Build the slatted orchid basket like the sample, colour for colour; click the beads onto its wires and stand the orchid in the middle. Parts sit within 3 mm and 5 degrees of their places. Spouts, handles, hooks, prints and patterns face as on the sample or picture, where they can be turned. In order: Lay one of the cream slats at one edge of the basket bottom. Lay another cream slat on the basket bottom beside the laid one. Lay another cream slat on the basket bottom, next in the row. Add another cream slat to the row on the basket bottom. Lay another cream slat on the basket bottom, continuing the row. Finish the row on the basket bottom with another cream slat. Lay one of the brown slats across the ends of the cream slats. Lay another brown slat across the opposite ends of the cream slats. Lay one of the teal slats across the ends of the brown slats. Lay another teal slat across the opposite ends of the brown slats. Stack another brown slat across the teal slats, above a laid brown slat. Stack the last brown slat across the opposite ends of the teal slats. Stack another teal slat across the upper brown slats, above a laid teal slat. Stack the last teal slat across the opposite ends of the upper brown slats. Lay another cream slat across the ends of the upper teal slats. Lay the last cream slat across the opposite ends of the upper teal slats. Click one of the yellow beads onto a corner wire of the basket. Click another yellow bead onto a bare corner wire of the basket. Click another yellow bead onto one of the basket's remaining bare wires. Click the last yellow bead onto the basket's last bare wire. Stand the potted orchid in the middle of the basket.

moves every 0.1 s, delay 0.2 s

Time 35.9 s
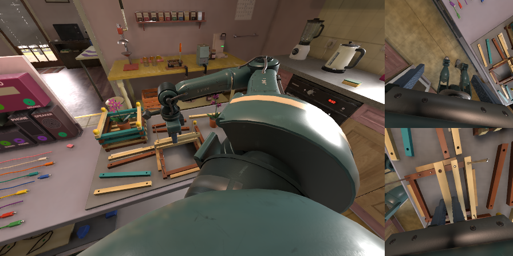C543 R484607343501600500471500596015e557537354 L405528243499600501553500585110e412487169 E441543

R500511501
hold
hold
hold
R500503500
R500507500
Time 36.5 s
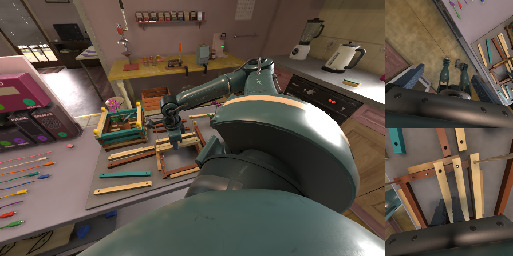C543 R484616343501600500471500596015e555539355 L405528243499600501553500585110e412487169 E441543

R500508500499500500500
R500507500
R500504500
hold
hold
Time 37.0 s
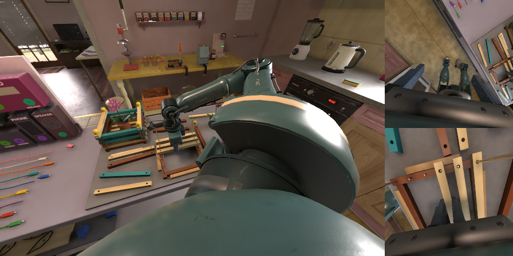C543 R484619343501600499470501596015e554539355 L405528243499600501553500585110e412487169 E441543

R500503500
R500505500
R500504500
hold
hold
R500500500500500500510
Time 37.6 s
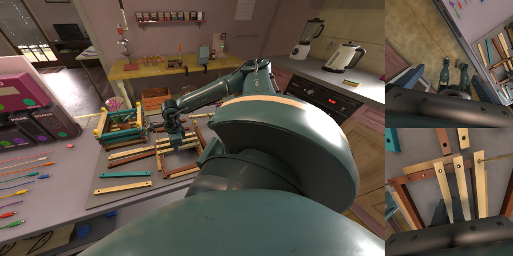C543 R484621343501600499471501596015e553539355 L405528243499600501553500585110e412487169 E441543

hold
hold
hold
R500499500
R500493500
R500485503500500500511
